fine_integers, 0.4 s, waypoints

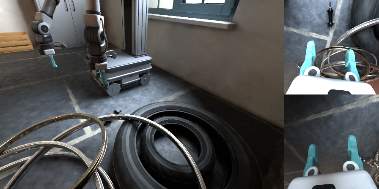R 471 57 288, 0 0 -100, 0 100 0, 72. L 317 433 303, 0 0 -100, 0 100 0, 72. Camera 499 978 598, -51 -65 -56, -80 60 4
47111,5727,28812,9,-31386,43,7200,31737,43272,30305,-5,-31390,36,7200

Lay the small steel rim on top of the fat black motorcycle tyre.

47185,5682,24824,2,-31406,17,7200,31734,43220,26313,-1,-31404,16,7200
